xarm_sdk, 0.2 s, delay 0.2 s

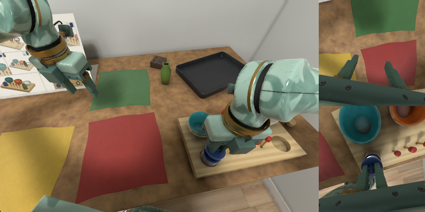R 351 -108 107, -1 0 -100, 25 -97 0, 15. L 421 292 166, 8 -1 -100, -1 -100 1, 64. Base. Head 11 51. Camera 196 15 442, 61 12 -78, 20 -98 0
right.set_servo_cartesian([350.8, -108.3, 106.9, -180.0, 0.6, 14.8])
right.set_gripper_position(113)
left.set_servo_cartesian([421.3, 292.2, 166.1, 179.6, -4.6, -0.5])
left.set_gripper_position(492)
base.move(0.0, 0.0, 0.0)
head.move(11.4, 51.5)

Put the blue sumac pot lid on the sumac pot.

right.set_servo_cartesian([351.0, -109.3, 93.6, -180.5, 0.2, 14.7])
right.set_gripper_position(75)
left.set_servo_cartesian([421.4, 292.1, 166.1, 179.6, -4.6, -0.5])
